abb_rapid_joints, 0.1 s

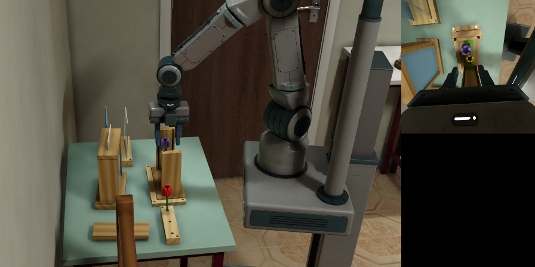R joints -42 7 -35 130 5 43 79, 406 53 168, 1 -1 -100, -97 -24 -1, 48. Torso joints 495. Camera 264 1414 993, 3 -86 -50, -100 -6 5
MoveAbsJ [-41.9,7.5,-34.9,130.2,5.4,43.1,79.4], vmax, fine, tool0;
g_MoveTo 47.9;
Set_torso [495.3];

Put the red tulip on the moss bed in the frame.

MoveAbsJ [-46.2,4.5,-32.8,127.5,2.3,48.4,87.9], vmax, fine, tool0;
